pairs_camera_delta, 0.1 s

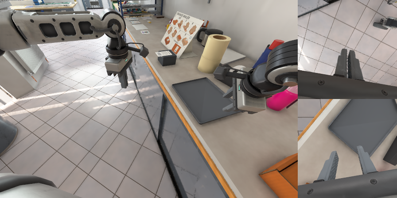R 270 11 391, 11 35 93, 22 -92 32, 40. L -98 -60 460, 0 70 72, -25 69 -67, 4. Base. Head 14 46. Camera 459, 0 -70 -72

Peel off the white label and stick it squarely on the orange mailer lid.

R: position x=+0 y=+0 z=+0 rotation rx=+0.1 ry=+0.0 rz=+0.0 | L: position x=+0 y=+0 z=+0 rotation rx=+0.0 ry=-0.1 rz=+0.0 grip=+3 | base forward=+0 left=+0 turn_left=+7.3
